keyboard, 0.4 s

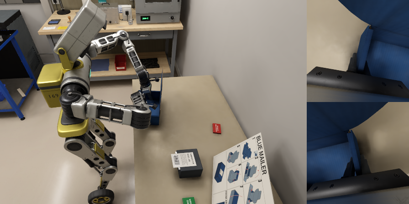R -26 917 813, 31 95 -1, -6 1 -100, 17. L -15 925 1045, 29 96 -2, -5 0 -100, 9. Base. Camera 945, 0 68 73, 100 0 0

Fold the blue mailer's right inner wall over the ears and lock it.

R> s1 x12 L> x9
